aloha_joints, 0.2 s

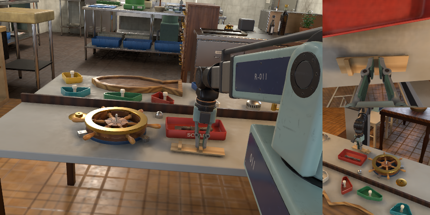R joints 75 74 62 64 0 -74 17, 192 -545 27, 0 0 -100, -100 3 0, 11. Torso joints 666. Base. Camera 288 393 500, 5 -93 -36, -100 -7 7
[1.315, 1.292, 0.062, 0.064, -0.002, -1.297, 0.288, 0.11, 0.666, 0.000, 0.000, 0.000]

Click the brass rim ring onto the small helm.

[1.315, 1.286, 0.063, 0.065, -0.002, -1.290, 0.288, 0.22, 0.666, 0.000, 0.000, 0.000]
